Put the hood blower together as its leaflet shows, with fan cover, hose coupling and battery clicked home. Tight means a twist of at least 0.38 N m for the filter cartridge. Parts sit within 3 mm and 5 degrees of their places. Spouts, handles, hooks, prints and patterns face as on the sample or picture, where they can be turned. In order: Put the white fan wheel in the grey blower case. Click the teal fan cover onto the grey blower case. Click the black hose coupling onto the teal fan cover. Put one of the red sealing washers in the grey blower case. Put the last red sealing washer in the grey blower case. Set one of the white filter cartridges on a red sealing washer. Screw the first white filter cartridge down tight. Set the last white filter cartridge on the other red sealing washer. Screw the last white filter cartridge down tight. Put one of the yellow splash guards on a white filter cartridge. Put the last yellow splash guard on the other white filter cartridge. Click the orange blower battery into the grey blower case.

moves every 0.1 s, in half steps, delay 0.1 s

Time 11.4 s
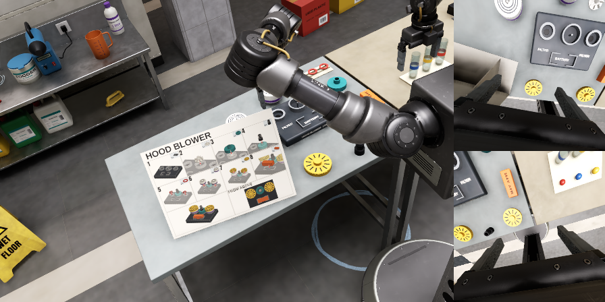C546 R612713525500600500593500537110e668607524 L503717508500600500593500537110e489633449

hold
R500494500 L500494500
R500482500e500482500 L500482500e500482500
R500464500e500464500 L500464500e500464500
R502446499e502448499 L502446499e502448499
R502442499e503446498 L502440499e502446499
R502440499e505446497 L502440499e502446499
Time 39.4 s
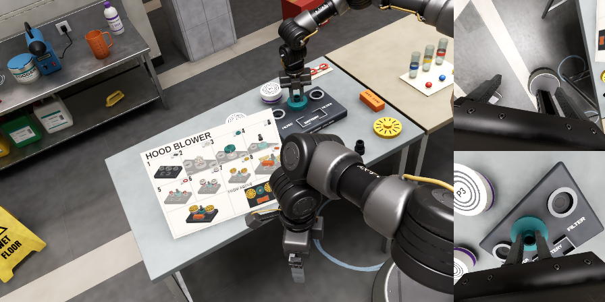C546 R518757552500600500600500495024e573659558 L503697360500600500522500598110e544614315

hold
hold
hold
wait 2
R500482500
R504462495500500500506
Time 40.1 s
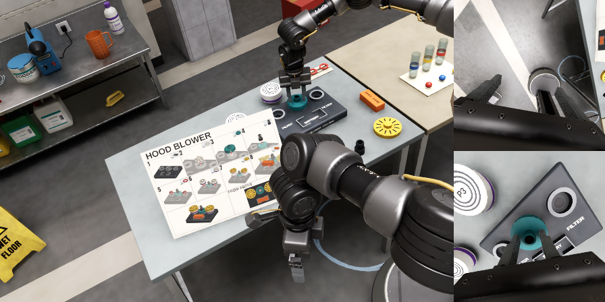C546 R518756552500600500600500495041e573659558 L503697360500600500522500598110e544614315

R519446475501510502500
R539446450500520500500
R558458425500528500500
R567474412500530500500
R574490405500530500500e519492514
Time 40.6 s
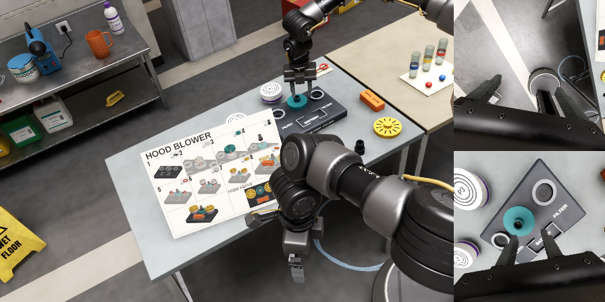C546 R524746544500600500599500485047e577653562 L503698360500600500522500598110e544614315

R573496404500530500500e509494506
R573502404499530498500
R573504404499532498500
R574506402499532498500
R576508404499532498500
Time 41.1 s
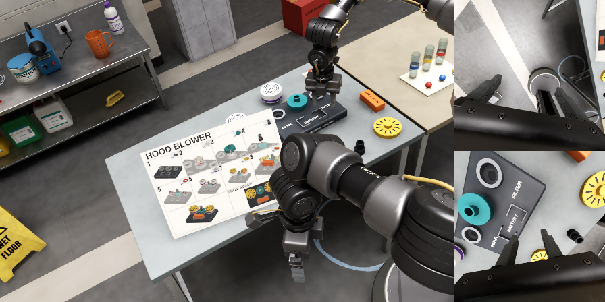C546 R541745523500600501592501461047e579652563 L503698360500600500522500598110e544614315

R576512404499530498500
R572516406500530500500e448498455
R565524414500528500500e441494443
R556530425500526500500e441502441
R538534448499520498500e458522456
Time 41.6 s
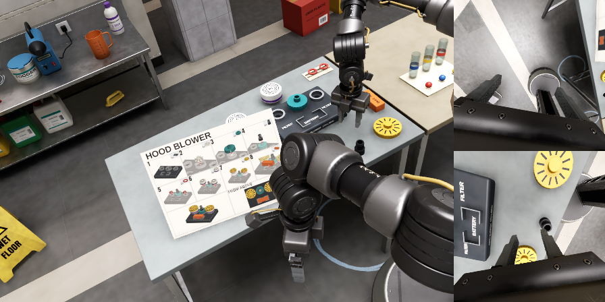C546 R558748501500600501580501440047e569653554 L503697360500600500522500597110e544614315

R522534471499514498500e475530473
R509524492
R504512499
R500504500
hold
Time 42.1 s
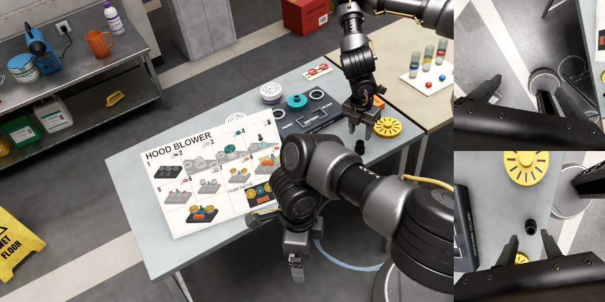C546 R564755494501600500574500432047e563658548 L503697360500600500522500598110e544614315

hold
hold
hold
R501514497
R501530494
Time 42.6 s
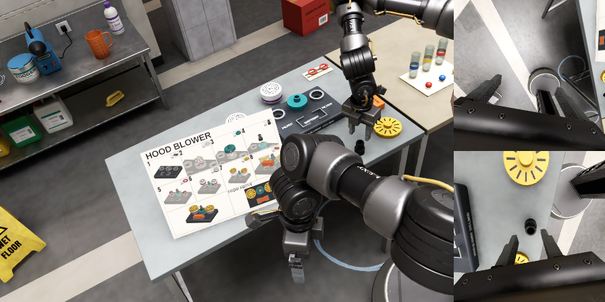C546 R564755494501600500574500432047e563658547 L503698360500600500522500598110e544614315

R502548492
R501556494
R501550497
R501540502
R501520502
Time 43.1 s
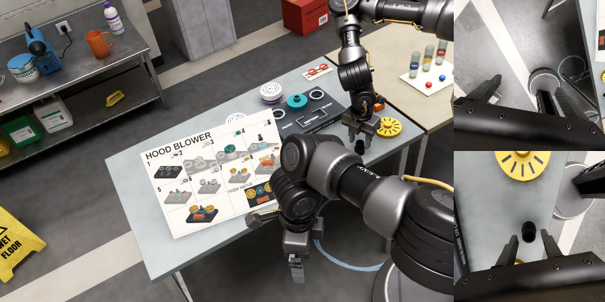C546 R564765492501600500574500432047e562667546 L503698360500600500522500598110e544614315

hold
hold
R499500498501502502460
R500500500501502502460
R500500500500500500460
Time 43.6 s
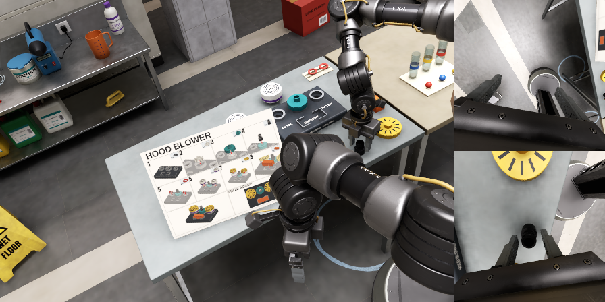C546 R564767493500600500574500432042e562670546 L503698360500600500522500598110e544614315

R500500500500500500472
R500500500
R500500500500500500500
hold
hold
R498482504498504501500
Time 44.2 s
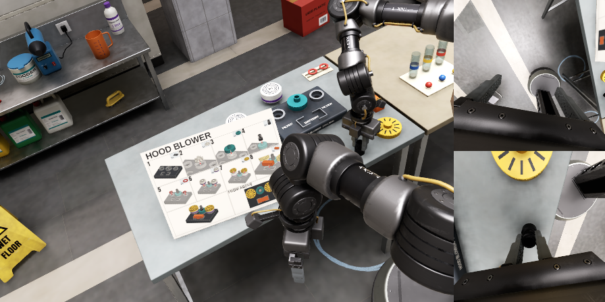C546 R564767493500600500573500432024e562670546 L503698360500600500522500598110e544614315

R492462510498508501500
R476442533500518500500
R458436557500528500500e539432544
R442436579500536500500
R434444589500536500500
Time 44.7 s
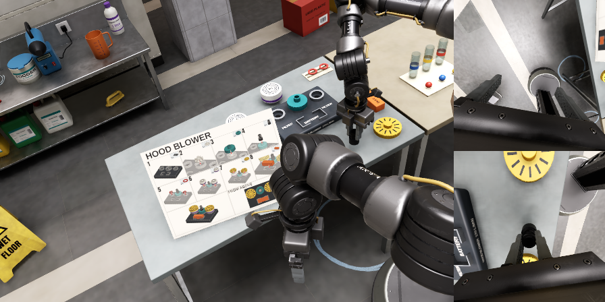C546 R558757499500600500564500423024e566661551 L503698360500600500522500598110e544614315

R432450593500536500500
R431456594500538500500
R429458595500538500500
R431460594502538499500
R429460595503536501500
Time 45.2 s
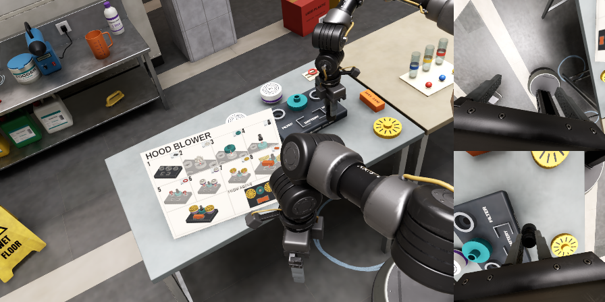C546 R542746521500600499538499408024e578652562 L503697360500600500522500598110e544614315

R429462595501538502500e509478503
R427466596501538502500
R430470597500536500500
R434484592502534499500
R439496581501532502500
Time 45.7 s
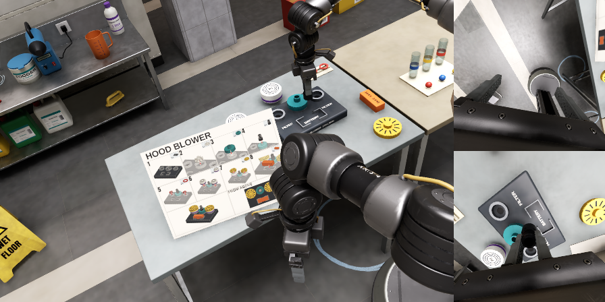C546 R526738543500600499510499400024e580648563 L503697360500600500522500598110e544614315

R459510554501522502500
R480518528501514502500
R494520509
R498516501
R502510499
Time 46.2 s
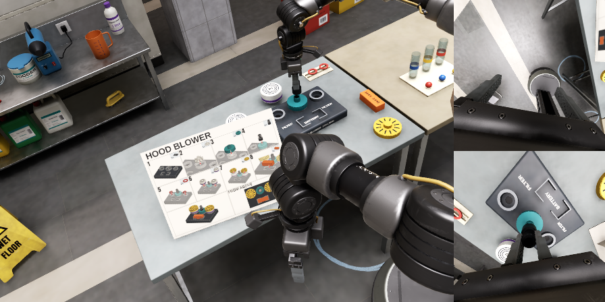C546 R519741553500600500495500400024e576650560 L503698360500600500522500598110e544614315

R502506499
R500504500
hold
hold
hold
R499508498
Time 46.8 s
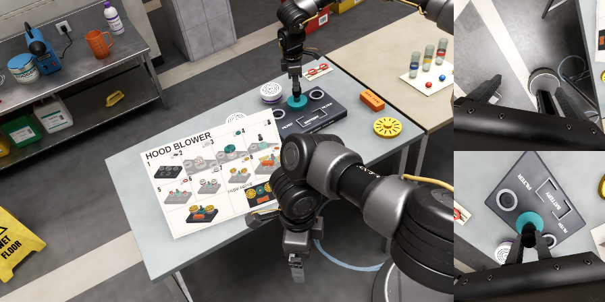C546 R519742553500600500495500400024e576652560 L503698360500600500522500598110e544614315

R496516498
R494520499
R497516499
R500512500
R501508502
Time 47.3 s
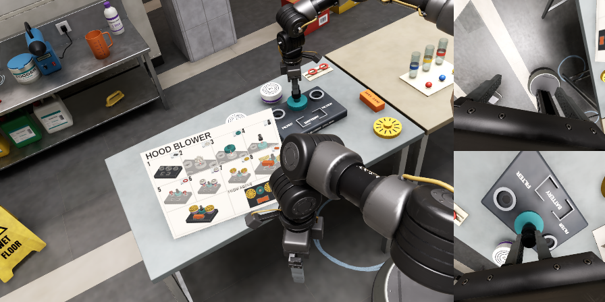C546 R518745552500600500495500400024e574653559 L503698360500600500522500598110e544614315

R498504501
hold
R500502500
R502502499
R503502501500500500500
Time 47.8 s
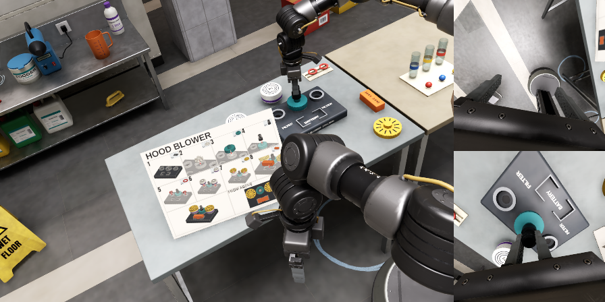C546 R518746552500600500495500400024e574654559 L503698360500600500522500598110e544614315

R502502503
R501502502
R498504501
R497506499
R500510500
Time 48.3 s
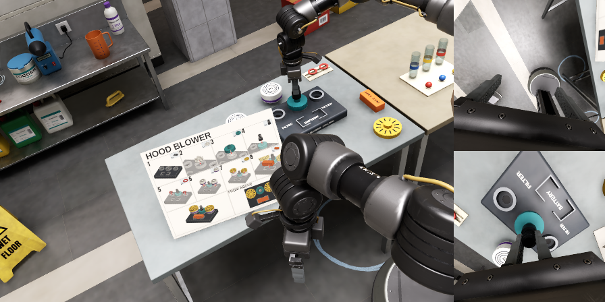C546 R518746552500600500495500400024e574654559 L503697360500600500522500598110e544614315

hold
hold
hold
R500502500
R500496500
hold
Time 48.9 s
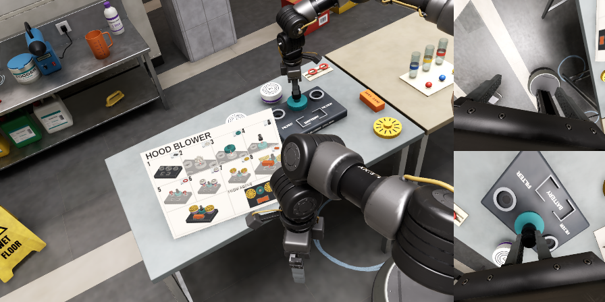C546 R518746552500600500495500400024e574654559 L503698360500600500522500598110e544614315

hold
R502500499
R502502499
R500504500
hold
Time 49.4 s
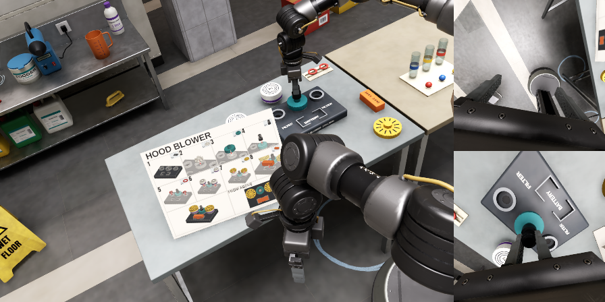C546 R518746552500600500495500400024e574654559 L503697360500600500522500598110e544614315

hold
R501500497
R503500501
R502500503
R499500503
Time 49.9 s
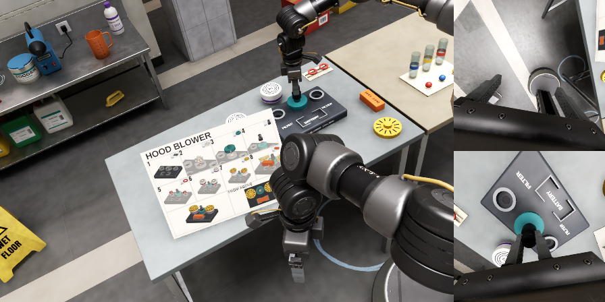C546 R518746552500600500495500400024e574654559 L503698360500600500522500598110e544614315

R496500501
R497504499
R500508500
hold
hold
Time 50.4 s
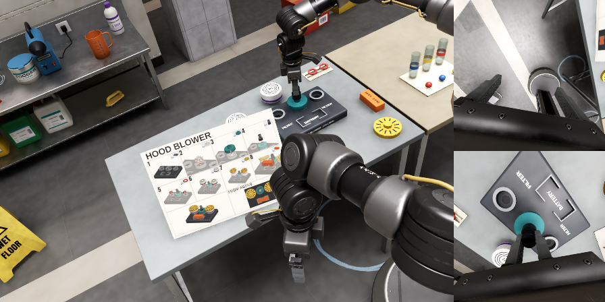C546 R518747552500600500495500400024e574655559 L503697360500600500522500598110e544614315

hold
R500512500
R500522500
R500530500
R500534500
R500534500
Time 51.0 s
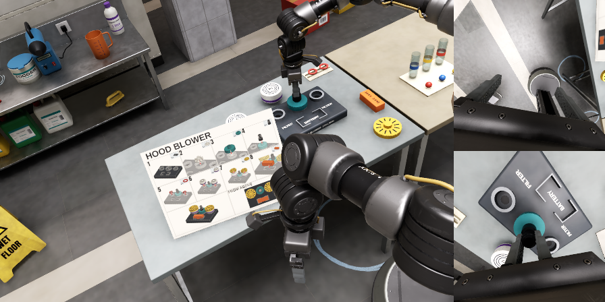C546 R518749552500600500495500400024e574656559 L504697359500600500522500597110e544614315

R500538500
R500538500
R500534500
hold
hold
hold
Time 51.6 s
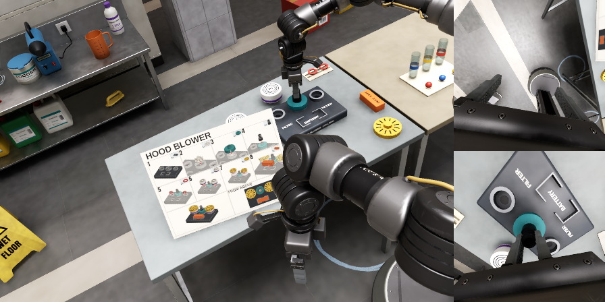C546 R518750552499600501495501400024e573657559 L504697359500600500522500597110e544614315

R501522502
R501510502
R500502500
R500498500
R500496500
hold
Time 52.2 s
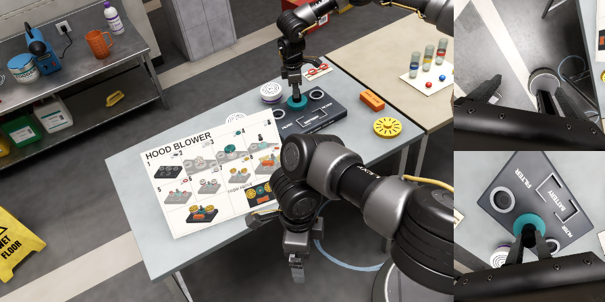C546 R518750552500600500495500400024e574657559 L503698360500600500522500598110e544614315

hold
R500496500500500500517
hold
hold
hold
hold
